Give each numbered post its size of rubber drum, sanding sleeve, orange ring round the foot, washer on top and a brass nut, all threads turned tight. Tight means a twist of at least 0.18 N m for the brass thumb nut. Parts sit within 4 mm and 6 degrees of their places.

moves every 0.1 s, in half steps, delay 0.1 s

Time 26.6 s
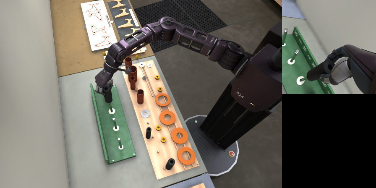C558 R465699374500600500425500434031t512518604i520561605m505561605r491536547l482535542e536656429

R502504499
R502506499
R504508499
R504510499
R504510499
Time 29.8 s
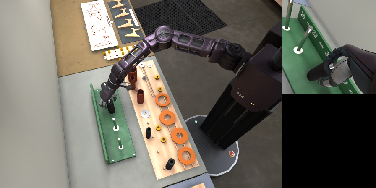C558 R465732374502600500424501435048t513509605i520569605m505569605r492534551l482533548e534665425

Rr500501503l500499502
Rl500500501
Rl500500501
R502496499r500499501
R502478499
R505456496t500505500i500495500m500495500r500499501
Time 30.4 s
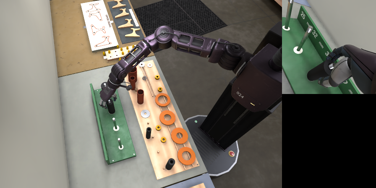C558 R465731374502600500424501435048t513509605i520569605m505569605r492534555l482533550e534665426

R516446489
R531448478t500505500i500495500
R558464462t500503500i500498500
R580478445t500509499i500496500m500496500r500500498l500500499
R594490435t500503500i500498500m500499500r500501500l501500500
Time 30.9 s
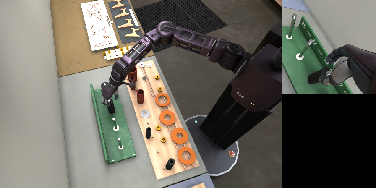C558 R473720369501600500424501435037t513515605i520564605m505565605r492534555l482533550e536661431

R597498432t500499500i500501500r500500501l501500500e503490503
R595504433500500500500i500502500r500500501l500500501
R593506433
R594508435500500500500
R594510435
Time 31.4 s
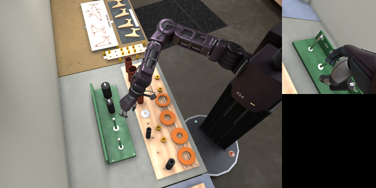C558 R497721352501600500424501435036t513515604i520564605m505564605r492534556l482533550e535660428

R586510439
R578512446498500501500e484500459
R557512460e487500464
R536512475e492500471
R518506489
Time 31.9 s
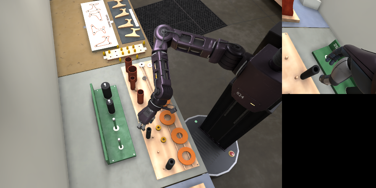C558 R515724338500600500424500435036t513515604i520564605m505564605r492534556l482533550e531660419

R507502496
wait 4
R502500499
hold
hold
hold
R502512499
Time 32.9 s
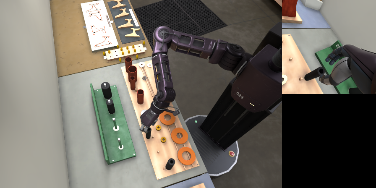C558 R516724338500600499424500435036t513515604i520564605m505564605r492534556l482533550e531660418

R500526500502500501500t500505500i500495500m501496500
R500538500
R501540498t500505500i500495500m500496500
R502536499t500504500i500495500m500496500
R502526499t500504500i500495500m500496500
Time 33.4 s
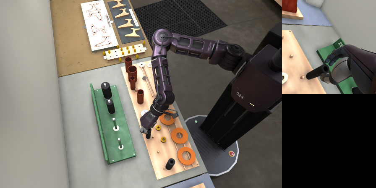C558 R516732338500600501424500435027t513520604i520559605m505559605r492534556l482533550e530664416

R502512499t500504500i500495500m500496500
Rt500504500i500494500m500496500
R502500499t500499500i500499500m500496500
Rm500495501
Rt500505499i499496499m500499500
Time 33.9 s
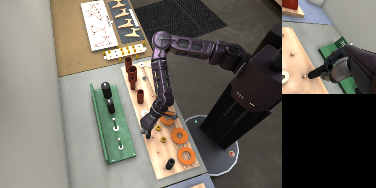C558 R516735338500600500424500435020t513521605i520554606m505554605r492534556l482533550e530665416

Rt501514496i499493498m500498498r500500498l500500498
Rt501516496i499492498m500497498l501500498
R502488499m500496498r500500497
R502468499i499492498m499495498l501501498
R494448495m499494498r500500498l501500498
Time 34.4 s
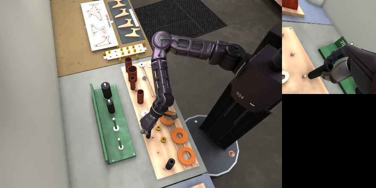C558 R516733338500600500424500435017t512524604i520553606m506554605r492534553l483533548e530664416

R483436490i498491497r500500498l500500498
R463428482t502514496i498491497m500494498r500500498l500500498e500460494
R444422473t502516495i498490497m500493497r500500498l500500498e498462486
R430420466t502517495r500500498e497462474
R425420466r500500498l500500498
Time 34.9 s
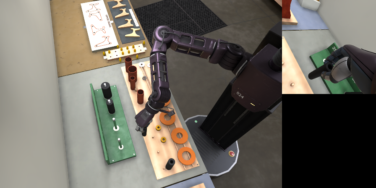C558 R507716334500600500424500435016t512524604i520553606m505553605r492534550l482533545e530655414

R425420466i498490496r500501498
R425422466
R428436467
R433456470
R447482476i499490497r499501499l500501499
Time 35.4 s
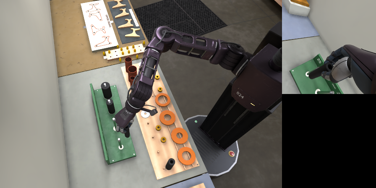C558 R487698325500600500424501435015t512525604i520552605m505553605r492534548l482533544e529649402

R469508486
R488516495
R498510499
R502502499
hold
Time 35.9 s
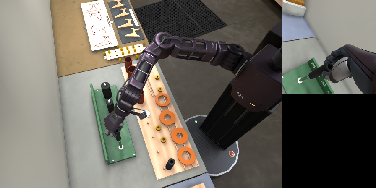C558 R480699322500600500424500435015t512525604i520552605m505553605r491535547l482534543e529651398

hold
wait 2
R504496501
R505496503
hold
hold
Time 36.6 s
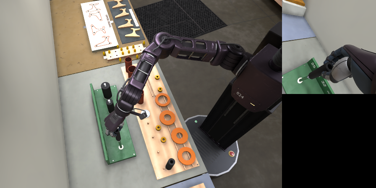C558 R481699323500600500424500435015t512525604i520552605m505553605r491535547l482534543e529651398

hold
hold
R504500501498500499500
R505502503495500497500
R503506503
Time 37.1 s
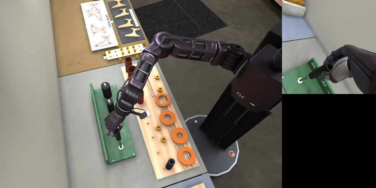C558 R481700323501600499424500435015t512525604i520552605m505553605r491535547l482534543e529651399

R502508501t503517494i498489496r500501500l500501500e500498500
R504510499
R504510499t503511497i498492498m500497499
R504510499
hold
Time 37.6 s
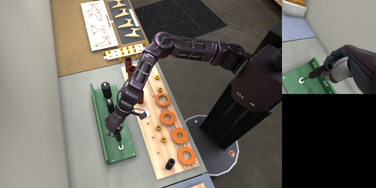C558 R481703323501600498424500435016t513524604i520553606m505553605r491536547l481535543e528652399

Ri498491497
hold
hold
R504514501t501514496i499490497m500496498
R502534501
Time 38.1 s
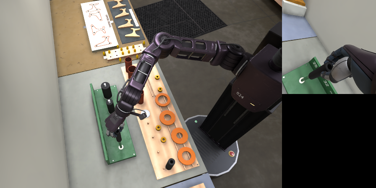C558 R481704323501600498424500435017t514523605i520553606m505553605r491536547l481535543e528652399

R502556501
R502568499m500495498
R504576499t501515495i498489496
R504576499
R504570501e499526490
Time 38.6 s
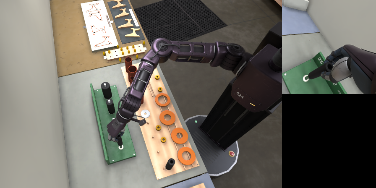C558 R481722323501600498424500435017t512523604i521553606m505554605r491536547l481535543e528661397

R502556501t502516495
R502540501t503517495i498489496m500494498
R504526501t503518495i497488496
R504512501
hold
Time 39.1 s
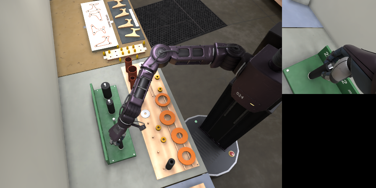C558 R481732323501600498424500435017t512524604i520554606m505554605r491536547l481535543e527665396

hold
Rt502513496i499490497m500495498
Rt501504499i500497499m500498499
Rt500499500i500501500m500501500
Rt500497500i499503500m500503500
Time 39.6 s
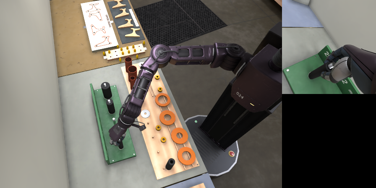C558 R481732323501600498424500435019t513523605i520555606m505555605r491536547l481535543e527665396

Rt500495500i499505500m500505500
R502500499t500491500i500509499m500509500r500500501l501498502
Rt500494500i500507499m500507500r500498505l500499502
Rt500497500i500504500m500503500r500499504l501498505
Ri501500500
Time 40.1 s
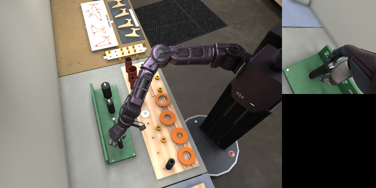C558 R481732323501600498424500435036t513515605i520564605m505564605r491534551l482534545e527665395

Ri500499500r500500502
hold
Rr500500502l500500502
hold
Rr500500502
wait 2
R504474499r500499501
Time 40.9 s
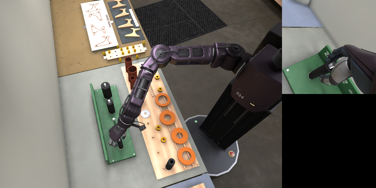C558 R481732323501600498424500435035t513515605i520563605m505563605r491535555l482533550e527665395

R506452498t500496500i500504500m500504500
R517438495
R535444490m500504500
R566458477
R593476462e502472491
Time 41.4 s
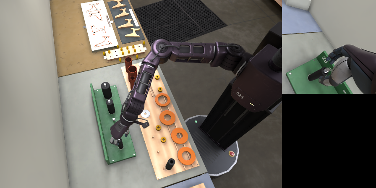C558 R488720321501600498424500435042t512512605i520567605m505567605r491534556l482533550e528659398

R608492456502500499500e501480483
R612500457e500490473
R612506457502500499500e501496466
R610510457
R610512457
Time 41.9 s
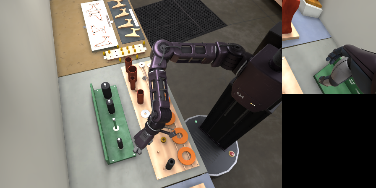C558 R515720309501600499424500435043t512512605i520567605m505567605r491534556l482533550e528656390

R610512457501500502500
R603512460e510502435
R592512465502500499500
R567512474
R545512483
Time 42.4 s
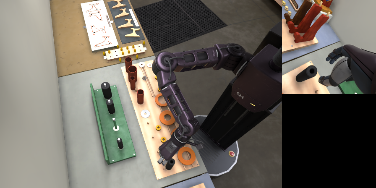C558 R539723300500600500424500435043t512512605i520567605m505567605r491534556l482533550e530658375

R523508493500500500500
hold
hold
R502500499
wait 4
R502500499
hold
hold
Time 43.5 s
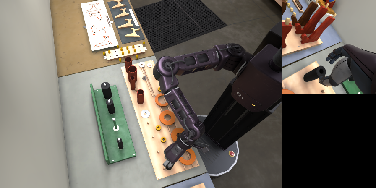C558 R541724299500600500424500435043t512512605i520567605m505567605r491534556l482533550e531659373

R502498499
hold
R502506499
R501520502
R501532502t500506500i500495500m500495500
R501540502
R502538499t500506500i500495500m500495500
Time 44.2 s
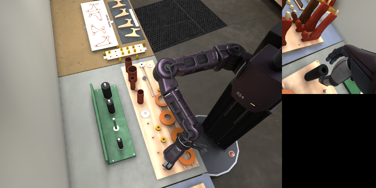C558 R541730299500600500424500435036t512515605i520564605m505564605r491534556l482533550e531663372

R504532499t500505500i500495500m500495500
R504520499t500504500i500495500m500495500
Rt500504500i500495500m500495500
R502502501t500499500i501500500m500495500
Rt501504499i500498500m500499500
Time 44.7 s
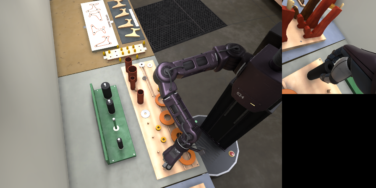C558 R541735299500600500424500435027t512519605i520559605m505558605r491534556l482533550e531666372

Rt501512497i499495499m500496498r500500498l500500499
Rt502519495i499492498m500494497l501500498
Rt501519495i499491498m500492497r500500497
R502496499l501501498e501490496
R504478499r500500498l501500498
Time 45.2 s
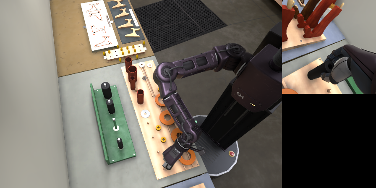C558 R541735299500600500424500435023t512522604i520558605m505557605r492534553l483533548e531665372

R500456500i499491497m500492497r500500498l500500498
R488444510r500500498l500500498
R471444523
R447446538i499492498r500500498l500500498
R428450552e488464581
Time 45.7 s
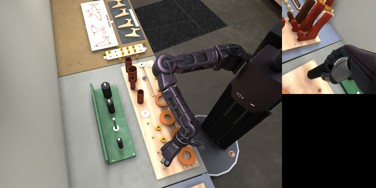C558 R534723303500600500424500435022t512522604i520557605m506557605r492534550l482533545e529658380

R418454561
R415454564t503516495r500501498l500501499
R415456564
R414454563
R415456560e508488569
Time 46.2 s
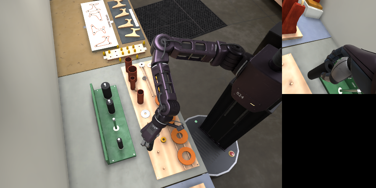C558 R512711320500600500424500435022t513522604i521557605m506557605r492534548l482534543e529653402

R416456562e510488562
R414456563e511488553
R414456563
R414458563
R414462563
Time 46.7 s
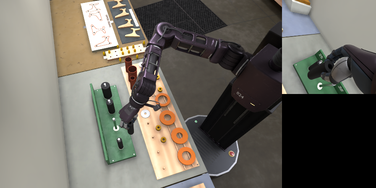C558 R490701336501600500424500435022t513522604i521557605m506557605r492534548l482534543e531651414

R418472561
R428484554
R450502537502500501500
R473514520
R490512507
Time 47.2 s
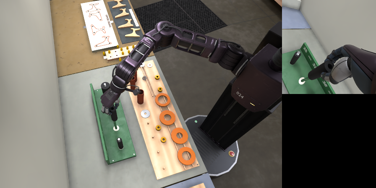C558 R474699348501600501424501435022t513522604i521557605m506557605r492534548l482534543e531653417

hold
hold
hold
hold
hold
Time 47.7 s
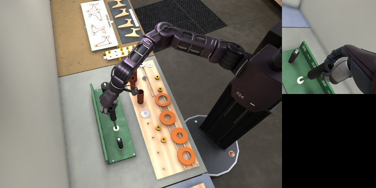C558 R473699348500600501424501435022t513522604i521557605m506557605r492534548l482534543e531653417

hold
R506496498
hold
hold
R502498501
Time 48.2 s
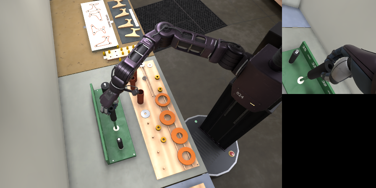C558 R473699348500600501424501435022t513522604i521557605m506557605r492534548l482534543e531653417

hold
R502500501
R503500503
R503504503
R502506501
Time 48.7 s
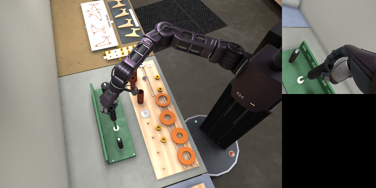C558 R473700349500600501424501435022t513522604i521557605m506557605r492534548l482534543e531654417

R502510501
R502510499
R504510499
R504506499
hold
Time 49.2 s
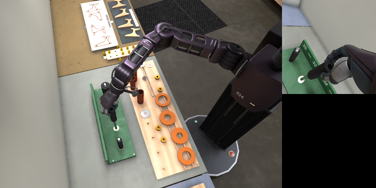C558 R473703349500600501424501435023t513521604i521558605m506557605r492534548l482534543e531655417

hold
hold
R502514501e500500500
R502534499e499504498
R504554499498500499500
R504568499
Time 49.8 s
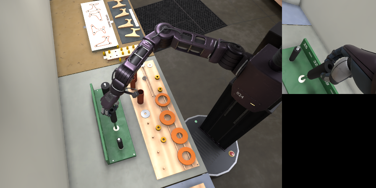C558 R473708349500600501424501435024t513521604i521558605m506557605r492534548l482534543e531656417

R502576501500500500500
R502576499
R504568499
R504556501
R504540501
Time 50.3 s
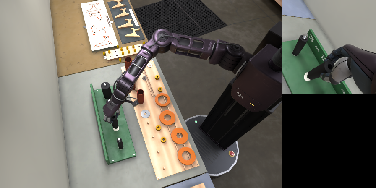C558 R473726349501600500424501435024t513521604i521558605m506558605r492534548l482534543e530663414

R504526501
R504512499
hold
hold
hold
